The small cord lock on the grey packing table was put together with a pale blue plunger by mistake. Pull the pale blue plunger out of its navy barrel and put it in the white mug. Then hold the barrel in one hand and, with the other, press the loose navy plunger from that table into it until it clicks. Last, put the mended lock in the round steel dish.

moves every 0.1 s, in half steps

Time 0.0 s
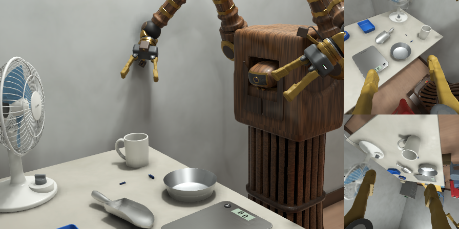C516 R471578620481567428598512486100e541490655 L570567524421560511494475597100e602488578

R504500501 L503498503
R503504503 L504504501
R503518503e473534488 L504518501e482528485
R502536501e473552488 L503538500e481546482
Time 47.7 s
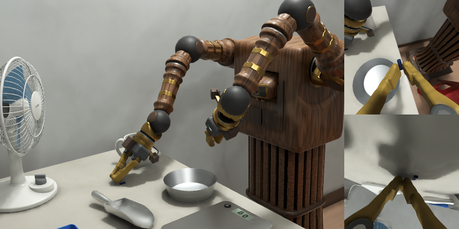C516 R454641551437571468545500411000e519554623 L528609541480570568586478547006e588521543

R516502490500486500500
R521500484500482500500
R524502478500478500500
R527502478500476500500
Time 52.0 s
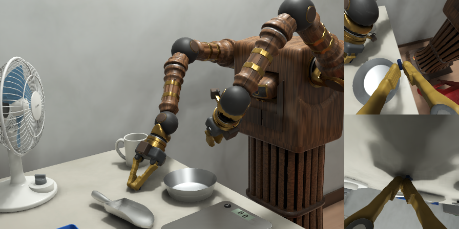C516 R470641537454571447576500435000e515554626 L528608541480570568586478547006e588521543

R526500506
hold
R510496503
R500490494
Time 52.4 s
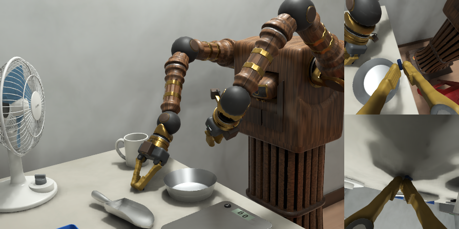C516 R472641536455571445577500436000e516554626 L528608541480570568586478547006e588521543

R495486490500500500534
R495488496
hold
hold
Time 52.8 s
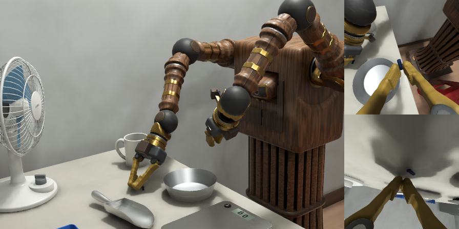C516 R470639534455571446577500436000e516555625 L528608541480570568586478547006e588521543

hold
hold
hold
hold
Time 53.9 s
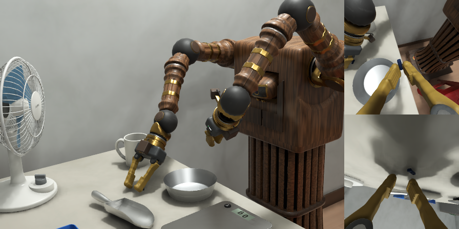C516 R470639534455571446577500436024e516555625 L528608541480570568586478547006e588521543

hold
R509498511499500502500
hold
R509500511500508500500
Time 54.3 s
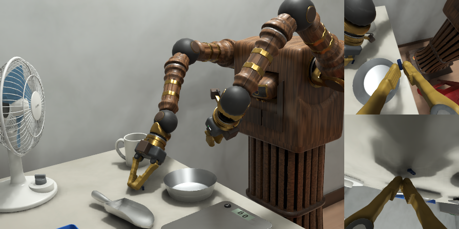C516 R470639534455571446577500436000e516555625 L528608541481570568586478547006e588521543

R509500511501520498500
R509502511504532495500
R511504512504540495500
R510504513504542493500
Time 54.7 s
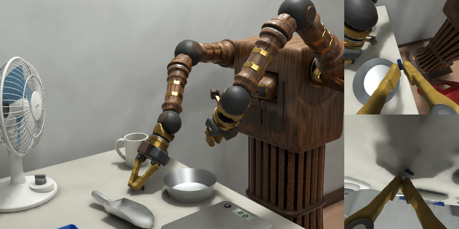C516 R470640534449573454567500426000e519557622 L528608541480570568586478547006e588521543

R510504513504542493500
R508502515505542494500e515576479
R511502515505542494500
R513502516505536494500
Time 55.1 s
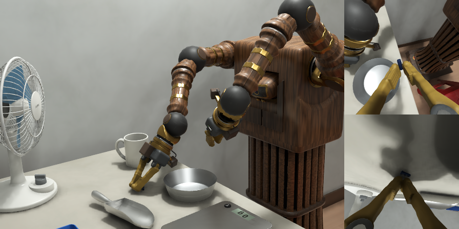C516 R471641535443576469547499412000e522562619 L528608541480570568586478547006e588521543

R517502517504522493500
R522500514504506493500
R527500515503492490500
R530500515505480488500
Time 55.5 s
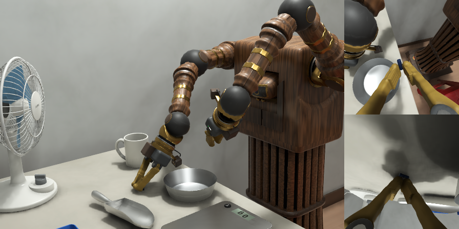C516 R472641537444579476539500408000e522564618 L528608541481570568586478547006e588521543

R534502516506472487500
R537502518509464486500
R539502519509460486500
R539502522510458485500
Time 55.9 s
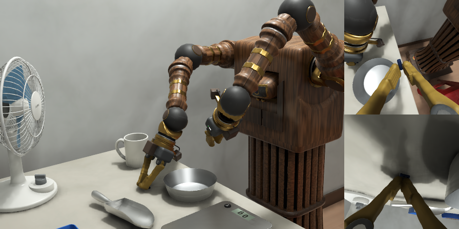C516 R477642539454584470555500416000e517559623 L528608541480570569586478547006e588521543

R539502525512456486500
R538502527510454488500
R536502528508454494500
R537502534503460497500
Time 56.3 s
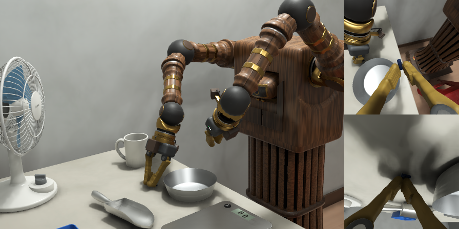C516 R482642542468588466574500432000e511556629 L528608541481570569586478547006e588521543

R541502545
R544502553500486500500
R546504560
R546504563
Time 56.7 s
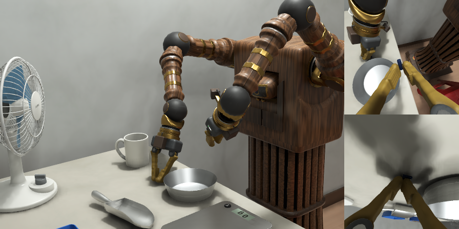C516 R488642549472588462581500441000e508549634 L528608541481570569586478547006e588521543

R548504564
R549504565
R549506565e499482510
R543506560503506500500e500488506
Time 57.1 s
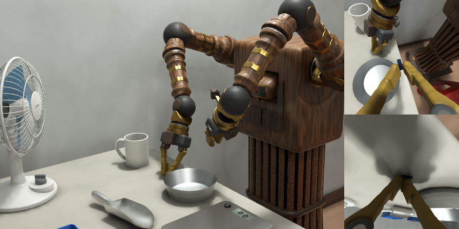C516 R494642558472588462581500442000e509542638 L528608541481570569586478547006e588521543

R539506554501514498500e504494498
R532506546501524498500
R526506538501534498500
R523506532501542498500
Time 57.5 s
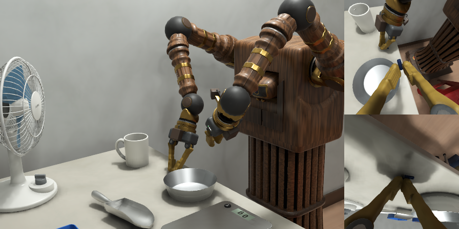C516 R499642564469588464576500435000e511538638 L528609541481570569586478547006e588521543

R524506531501546498500
R522506524501538498500
R517506517501524498500
hold
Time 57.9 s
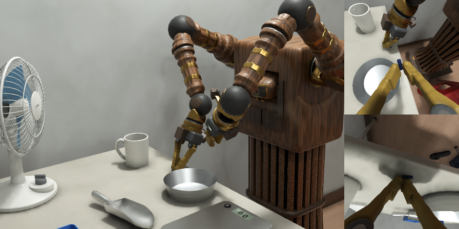C516 R501642568461588472558500419000e514537635 L528608541481570568586478547006e588521543

hold
hold
hold
R506504500
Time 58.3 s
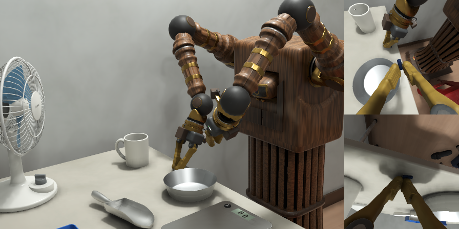C516 R501642568461588473557500418000e514537635 L528608541481570568586478547006e588521543

R504502493
R506502487501502498500
R510502482
R510502488498504499500
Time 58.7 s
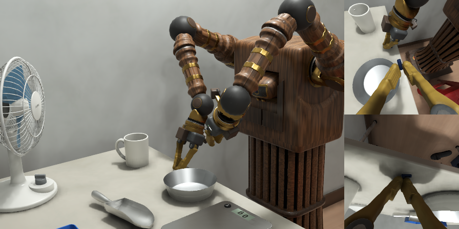C516 R502642567461589474556500417000e515538634 L528608541480570568586478547006e588521543

R510504498500506500500
R513504506498510499500
R518504513500514500500
R523504517498516499500
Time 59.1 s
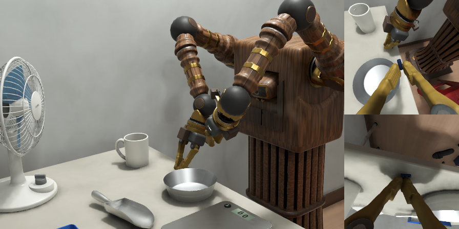C516 R503642567460588476551500414000e516537633 L528608541481570568586478547006e588521543

R523504519500516500500
R521504518500514500500
R523504519
R521504518
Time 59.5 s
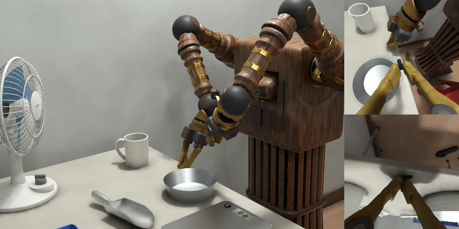C516 R506642569458588479545500410000e517537632 L528608541481570568586478547006e588521543

R518504515
hold
hold
R506492505500498500500
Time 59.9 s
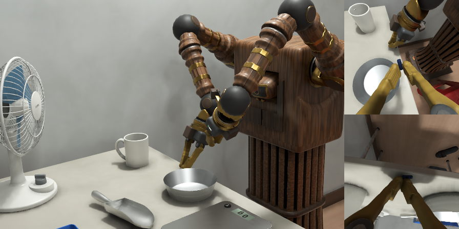C516 R507642570458588479544500410000e518536632 L528608541480570568586478547006e588521543

R502482501497496503500
R500476500493488515500
R500480500488480524519
R504486501485474530500
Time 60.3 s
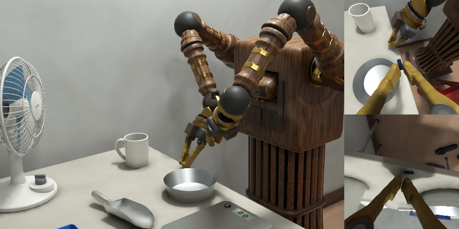C516 R507639570452583472551500414007e519534632 L528608541481570569586478547006e588521543

R504490501484472531500e510504488
R506490502484472531500
R507492504484472531500
R509492502484472531500e481534494
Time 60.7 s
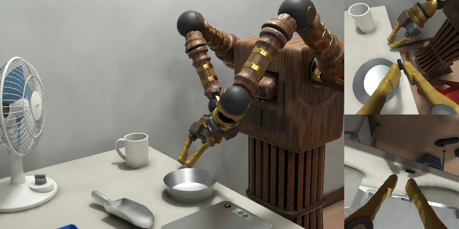C516 R508637570445571457564503423019e521533631 L528608541480570569586478547006e588521543

R507492504484472531500e467544501
R509492502484472531500e465548502
R507490501481472531500e463550503
R509492502481472531500e463554503
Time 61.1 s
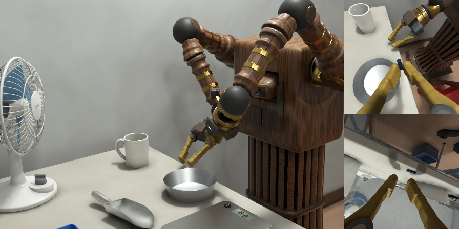C516 R509636570442556441575509434019e517538631 L528608541480570568586478547006e588521543

R509492502481472531500e469550503
R507494504485470530500
R509494502487468528500
R509494502489464525500
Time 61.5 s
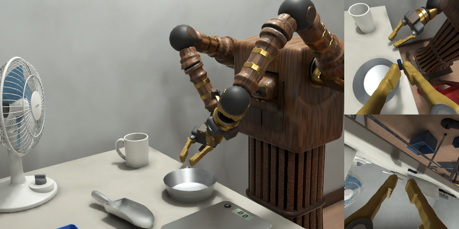C516 R509635571445541427583517447019e514544630 L528608541480570568586478547006e588521543

R510496503493460520500
R510498503497458516500
R510502503501456511500e484500516
R510502503504456508500e485494518
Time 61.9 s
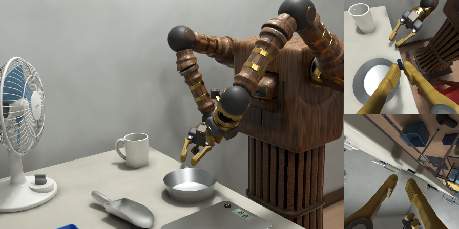C516 R511635571458535416591523465019e512545632 L528608541480570568586478547006e588521543

R509502502505456507500e483492523
R507502504506456505500e481492526
R507504504507456504500
R509504505507456504500
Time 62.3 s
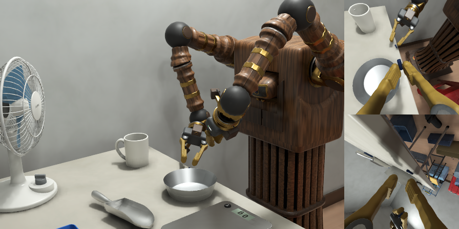C516 R512636571482537409596527492019e511542635 L528608541480570568586478547006e588521543

R509504505509456505500
R509504505509456505500
R509502505509456505500e483502523
R509506505507456504500e483508517
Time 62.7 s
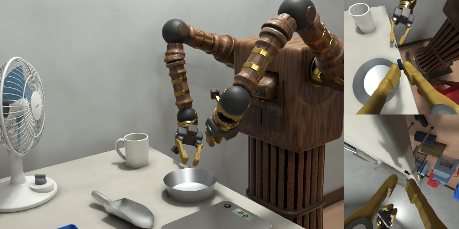C516 R513637571504541409594530518019e508540640 L528608541480570568586478547006e588521543

R509510505507458504500
R506520505506470502500
R505530504
R506526502
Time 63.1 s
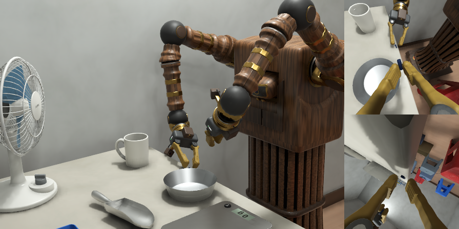C516 R513640572518544412589530533019e506541641 L528608541480570568586478547006e588521543

R504514501
R504504501
hold
hold
R507502498502490501500
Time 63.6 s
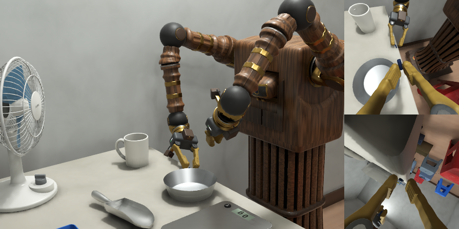C516 R513641572518544412589531534019e506543641 L528608541480570568586478547006e588521543

R510502495502478501500
R514502493503470500500
R515502492503468500500
R514502493503476500500
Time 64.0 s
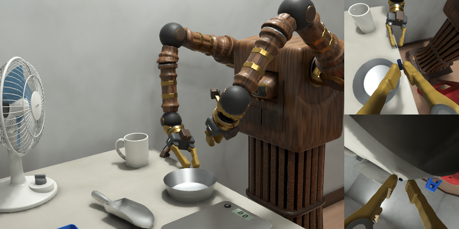C516 R514641572531545416583531547019e505543641 L528608541480570568586478547006e588521543

hold
R508502496500494500481
hold
hold
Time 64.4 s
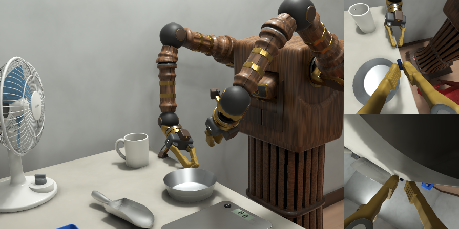C516 R514641571534546418580531551014e506543641 L528608541481570568586478547006e588521543

R510502501501500498500
hold
hold
hold
R508502499500500497505
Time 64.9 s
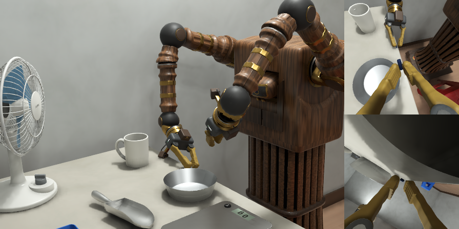C516 R514641571534546418580531551012e506543641 L528608541481570568586478547006e588521543

hold
hold
R505502497501500498500
hold
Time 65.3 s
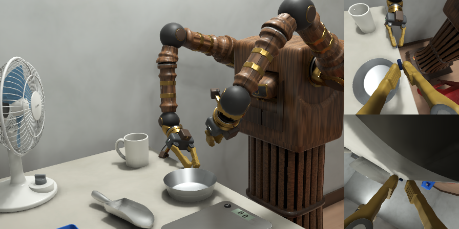C516 R515641571534546418581531551016e506543641 L528608541480570568586478547006e588521543

R507502498
R508502496
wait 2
R511500496
R513500498
hold
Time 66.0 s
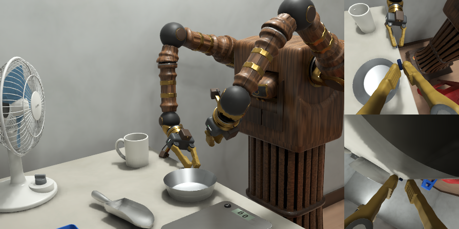C516 R515641571534546418581531551017e506543641 L528608541481570568586478547006e588521543

R511500499
hold
R510500498498500499483
hold
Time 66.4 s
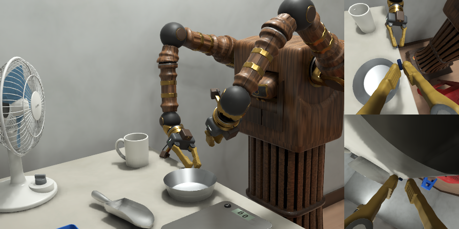C516 R515641571534546418581531551017e506543641 L528608541481570568586478547006e588521543

hold
hold
hold
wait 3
R503476503 L499502507
